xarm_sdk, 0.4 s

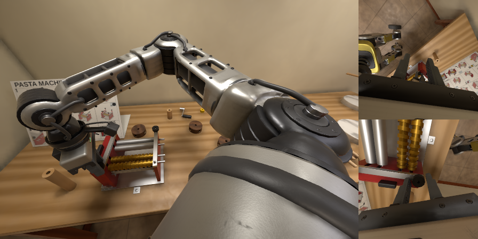R 384 -56 987, 0 0 -100, -92 39 0, 34. L 359 215 1267, 0 0 -100, 98 -17 0, 37. Base. Head -52 42. Camera 91 -66 1325, 45 -59 -67, -79 -61 0
right.set_servo_cartesian([384.3, -56.4, 986.6, -179.9, -0.1, -113.0])
right.set_gripper_position(260)
left.set_servo_cartesian([359.5, 214.9, 1267.0, 179.9, -0.1, 80.0])
left.set_gripper_position(284)
base.move(0.0, 0.0, 0.0)
head.move(-52.4, 42.1)

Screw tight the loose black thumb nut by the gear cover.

right.set_servo_cartesian([384.1, -56.4, 986.7, -179.9, -0.1, -60.8])
left.set_servo_cartesian([359.4, 214.9, 1267.0, 179.9, -0.1, 80.0])
head.move(-52.3, 42.1)
